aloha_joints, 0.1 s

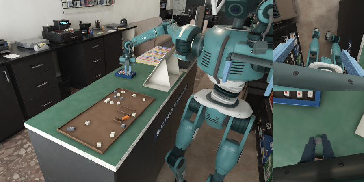R joints 80 133 -104 101 -87 68 107, 75 -636 929, 0 0 -100, -63 77 0, 17. L joints 127 45 -93 120 125 -97 77, 320 148 1202, 0 0 -100, 0 -100 0, 110. Torso joints 446. Base. Camera 911 250 1440, -64 -61 -48, -70 72 2
[2.220, 0.782, -1.616, 2.097, 2.179, -1.692, 1.342, 1.00, 1.392, 2.324, -1.819, 1.769, -1.515, 1.178, 1.874, 0.15, 0.446, 0.000, 0.000, 0.000]

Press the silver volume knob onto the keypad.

[2.221, 0.781, -1.616, 2.095, 2.180, -1.693, 1.341, 1.00, 1.410, 2.356, -1.841, 1.612, -1.470, 1.184, 1.896, 0.07, 0.446, 0.000, 0.000, 0.000]
